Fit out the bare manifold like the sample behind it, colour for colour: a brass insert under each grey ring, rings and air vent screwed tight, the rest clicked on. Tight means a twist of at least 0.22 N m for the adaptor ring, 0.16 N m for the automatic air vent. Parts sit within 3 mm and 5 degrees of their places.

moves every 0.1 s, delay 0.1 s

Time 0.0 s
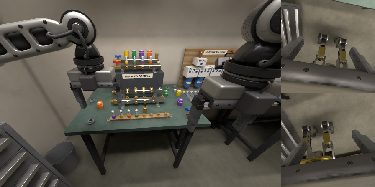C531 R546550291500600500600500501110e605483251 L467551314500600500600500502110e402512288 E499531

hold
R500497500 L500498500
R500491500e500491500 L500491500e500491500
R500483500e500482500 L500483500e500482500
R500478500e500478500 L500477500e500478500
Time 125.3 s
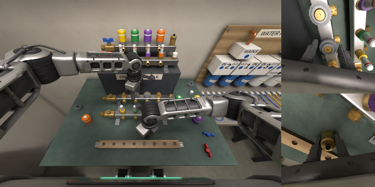C550 R508628292500600500571500571031e580567294 L493608338500600500459500409048e429538307 E500550

R501487501500496500490e501490506 L500489500e498491500
R504473504500490500500 L497479500500497500500e495487500
R510459510500479500500 L487480499500486500500e485489497
R517450516500469499500 L474487497500473500500e475490494
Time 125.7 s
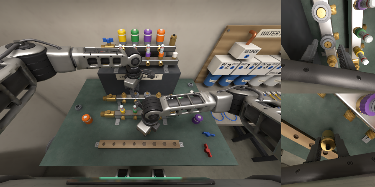C550 R509621293499600500562500579031e581563296 L492602338500600500463500407048e428535307 E500550

R524447524500462499500 L456495496500462500500
R529450530500458500500 L443500495500455500503
R532457535500456500500 L438506495499454500500
R534466539500455499500 L438510495499455500500
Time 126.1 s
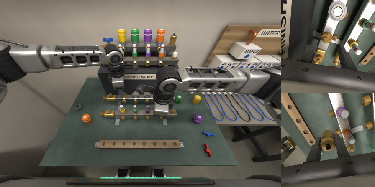C550 R521598304499600500508500600031e591545298 L471600336500600500521500402051e412532302 E500550

R535478543500455499500 L440512495500457500500e459501471
R535489546500457500500 L442513495500460500500
R533504547501462500500 L441514496500460500500
R530518546501468500500 L438517496499458500503
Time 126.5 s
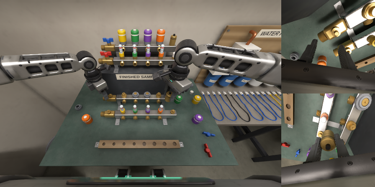C550 R536590323499600499446500584031e601537293 L445606334501600500575500434051e393533289 E500550

R522525537501477500500 L437520496499458500500
R514523526501486499500 L438522496500459500500e480503472
R507515513501493499500 L441524496500460501500e485501477
R502507504 L445525497500462501500
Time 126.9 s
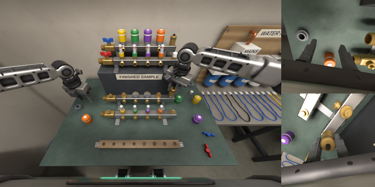C550 R545600338500600500424500565031e601539293 L417615332501600500600499492054e382536275 E500550

L457524497500469500500
L471521499500479500500
L484514500500489500500
hold
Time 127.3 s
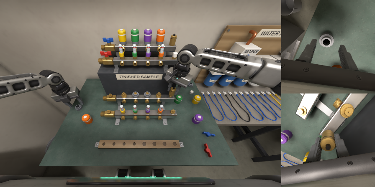C550 R545601338500600500423500564031e601540293 L401624331500600500594500533054e379538270 E500550

hold
R500499500
L500500500
R500500500
R500504500
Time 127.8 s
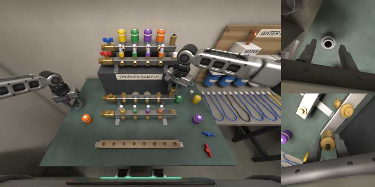C550 R545600338500600500423500564031e601540293 L400625331501600500594499534054e379538270 E500550

R500507501
R500510501
R500510500
R500507500
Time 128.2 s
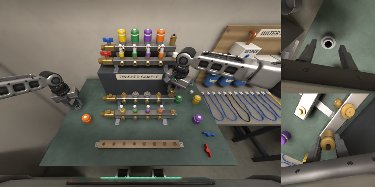C550 R545604338500600500423500564031e600541293 L400625331501600500594499534054e379538270 E500550

R500503500500507500500
R500501501500529500500e500499500
R500501500500549500500
R500501500500557500500
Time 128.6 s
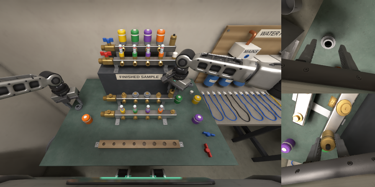C550 R545605338500600500445500583031e600542293 L400625331501600500594499534054e379539270 E500550

R500501500500559500500
R500501500500559500500
R500501500500559500500e501501499
R500501500500559500500
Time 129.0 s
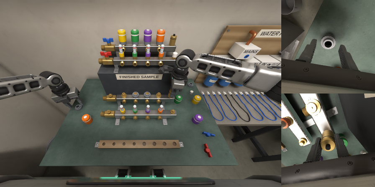C550 R545605338500600500529500596031e600544292 L400625331501600500594499534054e379539270 E500550

R500501500500558500500
R500501500500558500500
R500501500500559500500
R499501500500559500500
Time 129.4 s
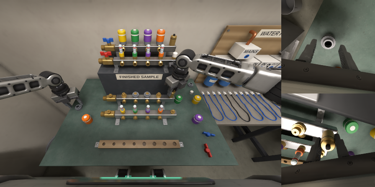C550 R545605338500600500592500538031e600546292 L400625331501600500594499534054e379539270 E500550

R499501501500558500500e499503500
R499501501500558500500
R500501501500559500500
R500501501500559500500
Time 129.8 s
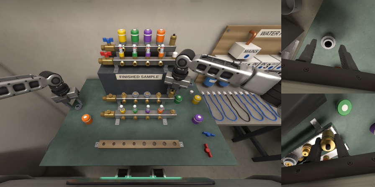C550 R544605338500600500588500453031e600548292 L400625331501600500594499534054e379538270 E500550

R500501501500558500500e499504499
R500501501500558500500
R500501501500559500500
R500501501500559500500
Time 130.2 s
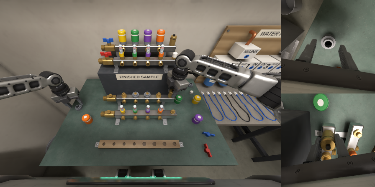C550 R544605338500600500520500402031e599550291 L400625331501600500594499534054e379539270 E500550

R500501501500551500500e499504499
R500501501500529500500
hold
R500501501500501500500
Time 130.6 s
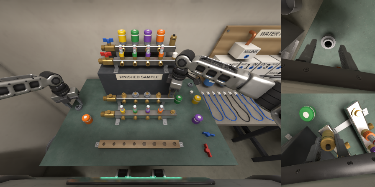C550 R544606338500600500462500408031e599552291 L400625331501600500594499534054e379539270 E500550

hold
R500501501500500500510
R500501501500500500509
hold
hold
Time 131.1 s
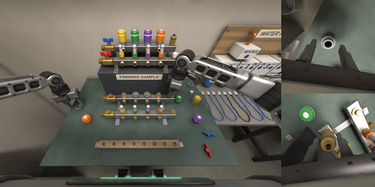C550 R544606338500600500461500408040e599553291 L400625331501600500594500534054e379539270 E500550

R500499500500492500500
R500498500500470500500
R500498500500450500500
R500499499500442500500
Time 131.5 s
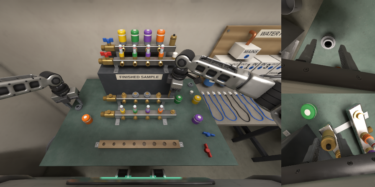C550 R544605338500600500480500402040e599552291 L400625331501600500594500534054e379539270 E500550

R500500499500441500500e502491502
R500500500500441500500
R500500500500440500500
R500500500500440500500
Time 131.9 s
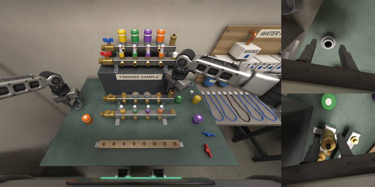C550 R544605338500600500563500422040e600549291 L400625331501600500594500534054e379539270 E500550

R500500500500441500500
R500500500500441500500
R500500500500441500500e501492502
R500500500500441500500
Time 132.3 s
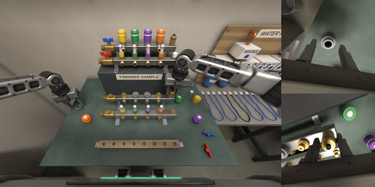C550 R544605338500600500600500501040e600548292 L400625331501600500594499534054e379539270 E500550

R501500500500440500500
R500500500500440500500
R500500500500441500500
R500500500500441500500e500492502
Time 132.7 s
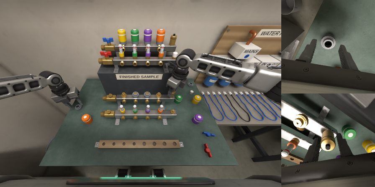C550 R545605338500600500561500579040e600545292 L400625331501600500594500534054e379538270 E500550

R500500500500441500500
R500499500500441500500
R500500500500448500460
R500500501501470500500
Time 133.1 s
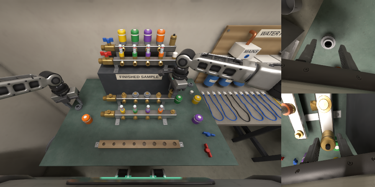C550 R544605338500600499477501597040e600543293 L400625331501600500594499534054e379538270 E500550

hold
hold
R500500501501507500500
R500500501501530500500
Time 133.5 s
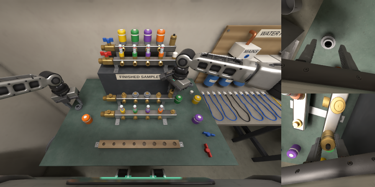C550 R545605338500600499452500588030e600542293 L400625331501600500594499534054e379539270 E500550

R500500501500550500500
R500500501500558500500e499503500
R500500501500560500500
R500500501500560500500
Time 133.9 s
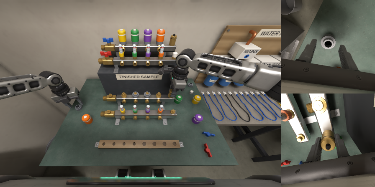C550 R544605338500600500513501599030e600544293 L400625331501600500594499534054e379539270 E500550

R500501501500560500500e499502500
R500501501500560500500
R500501501500560500500
R500501500500560500500
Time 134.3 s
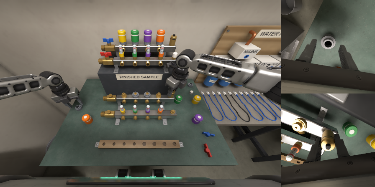C550 R545605338500600500585500552030e600546292 L400625331501600500594499534054e379539270 E500550

R500501500500560500500
R500501500500560500500e499503500
R500501501500560500500
R500501501500559500500
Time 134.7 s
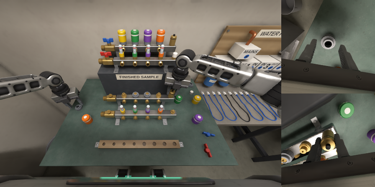C550 R545605338500600500594500465030e600548292 L400625331501600500594500534054e379539270 E500550

R500501500500559500500
R500501500500560500500e499505499
R500501501500560500500
R500501501500559501500
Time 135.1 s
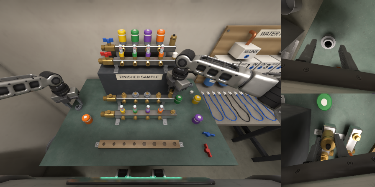C550 R545605338500600500531500405030e599550291 L400625331501600500594499534054e379539270 E500550

R500501501500552501500
R500501501500530500500
hold
hold
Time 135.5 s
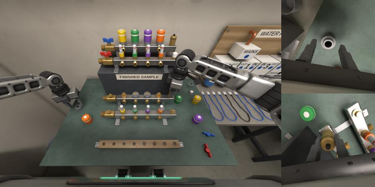C550 R545605338500600500462500407030e599553291 L400625331501600500594499534054e379539270 E500550

R500501501500500501510
hold
R500500500500499500500
R500500499500482500500e501494502
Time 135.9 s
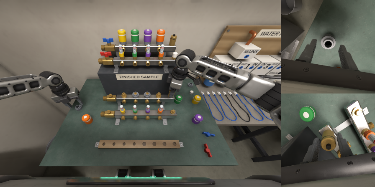C550 R545605338500600500461500408040e599553290 L400625331501600500594500534054e379539270 E500550

R500500500500458500500
R500499500500444500500
R500500500500441500500
R500500500500441500500
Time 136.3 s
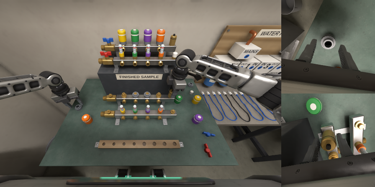C550 R545605338500600500513500401040e599551291 L400625331501600500594500534054e379539270 E500550

R500500500500441500500e501492502
R500500500500441500500
R500500500500440500500
R500500500500440500500
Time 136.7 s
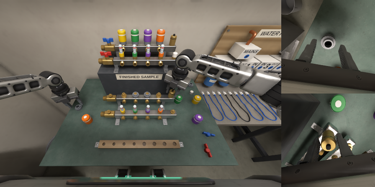C550 R545605338500600500585500448040e600548292 L400625331501600500594499534054e379539270 E500550

R500500500500441500500
R500500500500441500500e501492502
R500500500500441500500
R500499500500441500500
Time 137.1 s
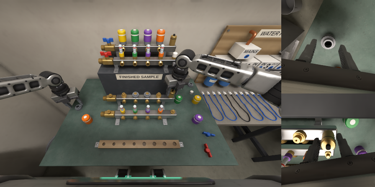C550 R544605338500600500594500534040e600546292 L400625331501600500594500534054e379539270 E500550

R500500500500441500500
R500500500500440500500
R500500500500440500500e500495501
R500500500501441500500
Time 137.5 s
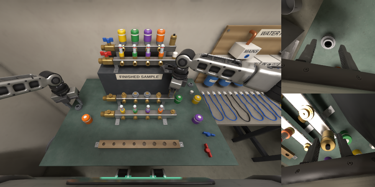C550 R545605338500600500532501595040e600544292 L400625331501600500594500534054e379538270 E500550

R500500500501442500460
R500500500500458500500
R500500501500482500500
hold
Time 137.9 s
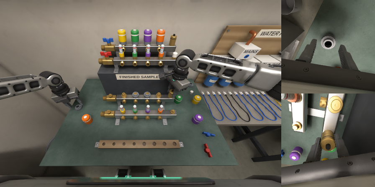C550 R545605338500600500455500589031e600543293 L400625331501600500594499534054e379539270 E500550

R500500501500501500500
R500500501500518500500e499499501
R500500501500542500500
R500500501500556500500
